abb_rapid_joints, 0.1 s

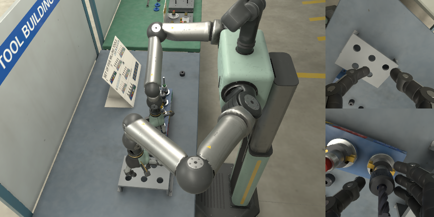R joints 93 5 -119 101 -60 -3 71, 425 15 143, 0 1 -100, -40 91 1, 47, tips 0 -32 145, 23 30 146, 0 32 147, -23 30 147. L joints 121 63 -122 118 -80 9 -7, 453 351 314, 1 0 -100, 85 52 1, 32, tips 0 26 145, 23 -103 129, 0 -24 146, -23 -102 129. Torso joints 895. Base. Camera 259 891 1346, 9 -65 -75, -99 -9 -5
T_ROB_R: MoveAbsJ [92.9,4.6,-119.3,100.8,-60.3,-2.7,71.0], vmax, fine, tool0;
T_ROB_R: g_MoveTo 46.6;
T_ROB_R: Set_thumb [0.0,-32.3,145.1];
T_ROB_R: Set_index [23.0,30.1,146.4];
T_ROB_R: Set_middle [0.0,32.0,146.9];
T_ROB_R: Set_ring [-23.0,30.0,146.6];
T_ROB_L: MoveAbsJ [120.9,63.3,-122.3,117.9,-79.6,9.4,-6.8], vmax, fine, tool0;
T_ROB_L: g_MoveTo 31.8;
T_ROB_L: Set_thumb [0.0,25.9,145.0];
T_ROB_L: Set_index [23.0,-102.9,128.7];
T_ROB_L: Set_middle [0.0,-23.6,146.4];
T_ROB_L: Set_ring [-23.0,-102.2,129.4];
Set_torso [895.5];
Set_base [0.0,0.0,0.0];

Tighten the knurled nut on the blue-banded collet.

T_ROB_R: MoveAbsJ [95.6,2.9,-122.9,101.2,-56.2,-0.9,45.2], vmax, fine, tool0;
T_ROB_R: g_MoveTo 46.3;
T_ROB_R: Set_thumb [0.0,-33.2,145.0];
T_ROB_R: Set_index [23.0,30.5,146.4];
T_ROB_R: Set_middle [0.0,31.4,146.3];
T_ROB_R: Set_ring [-23.0,30.7,146.6];
T_ROB_L: MoveAbsJ [120.9,63.3,-122.3,117.9,-79.5,9.3,-6.8], vmax, fine, tool0;
T_ROB_L: g_MoveTo 32.3;
T_ROB_L: Set_thumb [0.0,25.8,145.0];
T_ROB_L: Set_index [23.0,-103.3,128.2];
T_ROB_L: Set_middle [0.0,-23.7,146.4];
Set_torso [896.7];
Set_base [0.1,-0.2,0.0];
